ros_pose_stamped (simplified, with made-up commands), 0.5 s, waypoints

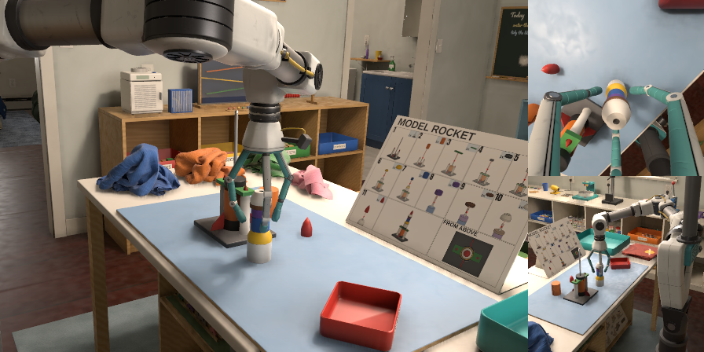R 536 -292 93, 0 0 -100, -100 -9 0, 61, tips 0 -37 199, 32 18 199, -32 19 199. Camera -2 -1073 456, 55 79 -27, 83 -56 4
pose: {position: {x: 0.5363, y: -0.2919, z: 0.0927}, orientation: {x: -0.738, y: 0.675, z: 0.001, w: 0.001}}
gripper: {position: 0.0610}
thumb: {thumb_x: 0.0000, thumb_y: -0.0371, thumb_z: 0.1991}
index: {index_x: 0.0316, index_y: 0.0183, index_z: 0.1990}
middle: {middle_x: -0.0320, middle_y: 0.0186, middle_z: 0.1993}

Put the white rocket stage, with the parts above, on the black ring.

pose: {position: {x: 0.5359, y: -0.2921, z: 0.0379}, orientation: {x: -0.738, y: 0.675, z: 0.000, w: 0.002}}
gripper: {position: 0.0614}
index: {index_x: 0.0319, index_y: 0.0186, index_z: 0.1991}
middle: {middle_x: -0.0329, middle_y: 0.0185, middle_z: 0.1993}
